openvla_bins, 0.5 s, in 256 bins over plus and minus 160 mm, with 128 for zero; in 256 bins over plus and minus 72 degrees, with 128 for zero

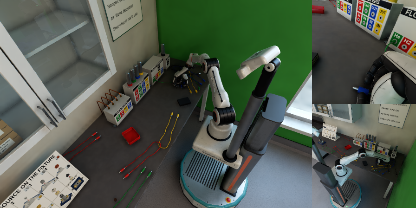R 237 -162 1771, 12 90 42, -99 9 9, 14, tips 25 41 154, 24 92 156, 9 62 105, -14 57 94, -30 56 84. Base. Camera 2049, -7 -67 -73

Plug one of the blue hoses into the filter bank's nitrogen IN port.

131 127 130 128 128 128 0 132 152 117 133 107 116 128 128 121 128 128 122 128 129 123 128 128 128
